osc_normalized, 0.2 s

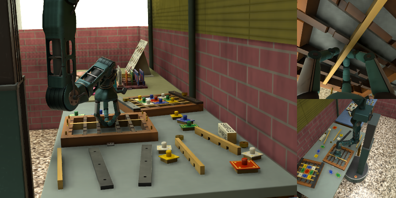R 222 251 30, 0 -1 -100, -1 -100 1, 16, tips 0 -30 152, 8 5 148, -8 5 148. Base. Camera 114 -1408 438, 16 97 -19, 99 -17 -3

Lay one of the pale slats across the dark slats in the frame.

[0.001, 0.003, 0.017, 0.000, 0.000, 0.000, 0.39, 0.000, 0.017, 0.003, 0.032, 0.021, 0.000, -0.033, 0.019, 0.003, 0.000, 0.000, 0.000]
